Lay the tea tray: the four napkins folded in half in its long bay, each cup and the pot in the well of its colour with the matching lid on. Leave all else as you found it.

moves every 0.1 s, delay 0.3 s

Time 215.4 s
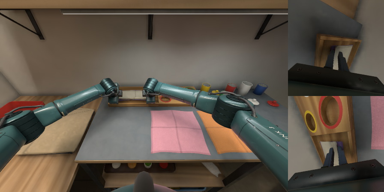C538 R511614391501580560499560420014e567561309 L463614392500580560500440580014e414569301 E500538

R500495495 L501494496
R500488490 L502488490
R501482484499500500500 L502482484499500500500
R502478479497500500500 L503479479497500500500
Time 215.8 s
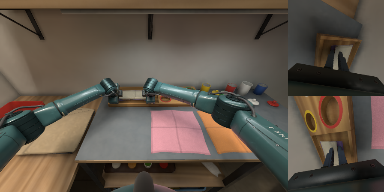C538 R511613390501580560499560420014e568561309 L464613391500580560500440580014e414568300 E500538

R503478476494500500500 L505478476494500500500
R506480474491500500500 L507480475491500500500
R510487473489500500500 L511487473489500500500e500489504
R515494471488500500505e518493497 L514493472488500500505
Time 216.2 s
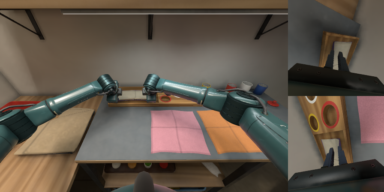C538 R512604382501582557499557418014e574557309 L465604382500582557500443582014e409566300 E500538

R520499472489500501500e522495495 L520498473489501500500
R524501476490501501509 L524501476490501500507
R527503478490501500500 L526503479491500500500
R529503480491500500505 L528503481491500500505
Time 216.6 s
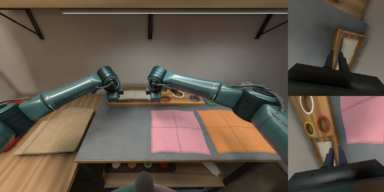C538 R518600369500590543499543410019e583554307 L471600370500590543501457590019e411562301 E500538

R529502482492500500500 L529502482492501500500
R530502483492501500505 L529502484493501500505
R530503484492501500500 L529503485493500499500
R530503485493501500505 L529503485493500500505
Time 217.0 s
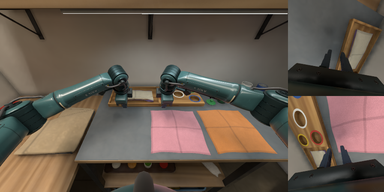C538 R529601361500595532499532405028e591554304 L481601362499595532501468595028e417562304 E500538

R530503484493500500500 L530503484493501500500
R530503484493500500504 L530503485494501500504
R529504484493501500500 L529503485494501500500
R529504484493501500500 L529504484493500500500
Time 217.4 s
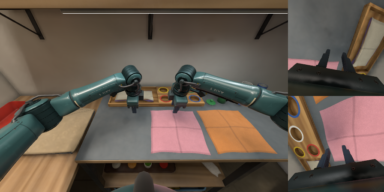C538 R542602354500598522498522402038e601554298 L494602355500598521502479598038e427563307 E500538

R528505482493500500500 L528505483493500500500
R527507481493500500500 L527507482493500500500
R523513481494500500500 L523513483494500499500
R518518483494500500500 L519519484495500499500
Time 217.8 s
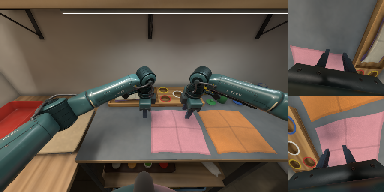C538 R555604347500599512497512401042e610554291 L507604347499599511503489599042e438564309 E500538

R513520487495500500500 L514520487496500500500
R509517491 L509518491497501500500
R506513493498500500500 L506513494
R504509495 L504509496499500500500
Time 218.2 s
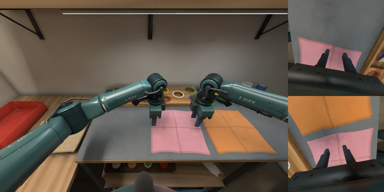C538 R565611339500600502497502400042e618556283 L517611339500600502503498600042e448568308 E500538

R502506497 L502505498
hold
L500500500
hold
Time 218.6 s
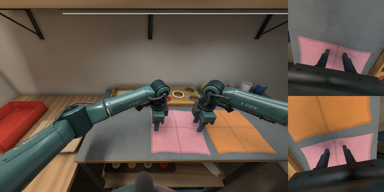C538 R567616336500600500497500400042e619557282 L519616337499600500503500600042e450570307 E500538

hold
R500502501 L500502500
R500504501 L501505500
R500506500 L501506500
R500505500 L501505500
R500505501 L501506500
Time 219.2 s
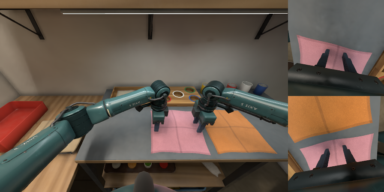C538 R567617337500600500497500400042e619558282 L519616337500600500503500600042e450570307 E500538

R500506501e500497501 L501506500
R500506500e500497501 L501506500
R500504501e500500500 L500505500
R500503501e499503500 L500506500500500500503
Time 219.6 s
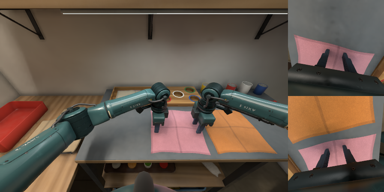C538 R567619337500600500497500400042e618558282 L520619337500600500504500600042e451571306 E500538

R500502501500500500503
R500502501500500500503
hold
R501502501499500500497
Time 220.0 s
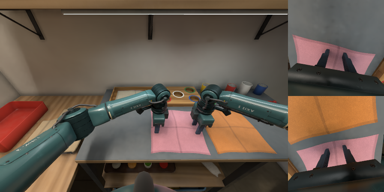C538 R567620337500600500497500400042e618558282 L520620338500600501503499600044e451571307 E500538

hold
hold
R500502500500500500500 L500506499499500500494
hold
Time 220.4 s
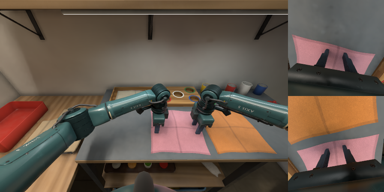C538 R567620337500600500497500400041e618558282 L520620338500600501504499600044e451571307 E500538

R500502499499500500497
hold
hold
R500502499500500500495 L500506499499500500494
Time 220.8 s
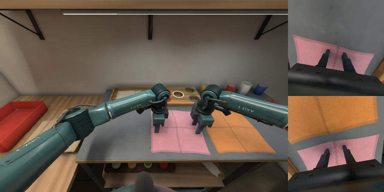C538 R567620337500600501497501400039e618558282 L520620338500600501504499600039e451571307 E500538

hold
R501502499499500500500
hold
hold
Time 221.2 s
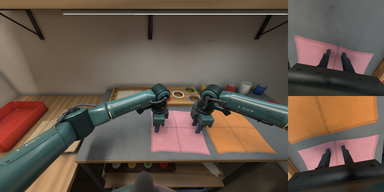C538 R567620337500600501497501400034e618558282 L520620338500600501504499600034e451571307 E500538

R500502500499500500495 L500506499499500500494
hold
hold
R500502499
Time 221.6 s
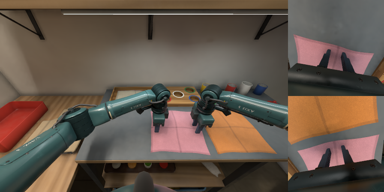C538 R567620337500600501497501400034e619558282 L520620338500600501504499600034e451571307 E500538

R500502499499500500495 L500506499500500500494
hold
hold
hold
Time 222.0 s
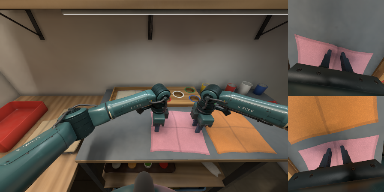C538 R567620337500600500497500400025e618558282 L520620338500600501504499600024e451571307 E500538

R500502499500500500495 L499506499499499500495
hold
R500502499499500500500
hold
hold
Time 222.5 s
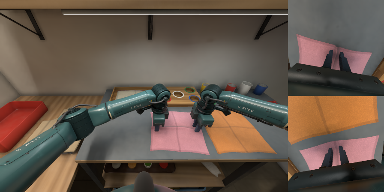C538 R567620337500600501497501400020e618558282 L520620338500600501503499600020e451571307 E500538

R500502499499500500495 L499506500499500500494
hold
hold
hold
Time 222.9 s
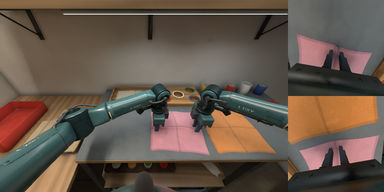C538 R567620337500600501497501400016e618558282 L520620338500600501503499600016e451571307 E500538

R500502500500500500494 L499506499500500501495
hold
L499506499499500500500
R501502499499500500496 L499506500499500500497
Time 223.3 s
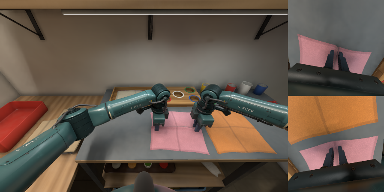C538 R567620337500600501497501400011e618558282 L520620338500600501504499600011e451571307 E500538

hold
hold
hold
hold
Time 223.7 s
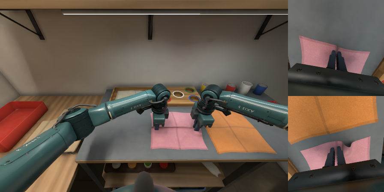C538 R567620337499600500497500400009e618558282 L520620338500600501504499600006e451571307 E500538

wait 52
R501498500499500500504 L499505499
R501494500499500500505 L499504499
R500490501 L499503500499499500495
R500489500500500500512 L499502500
R500491500 L499502500500500500500
R500493500500500500516
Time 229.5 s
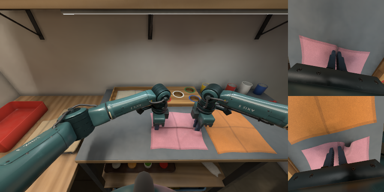C538 R567619337499600499497499400014e619558282 L520620338500600501504499600004e451571306 E500538

hold
hold
hold
R500500501500500500512
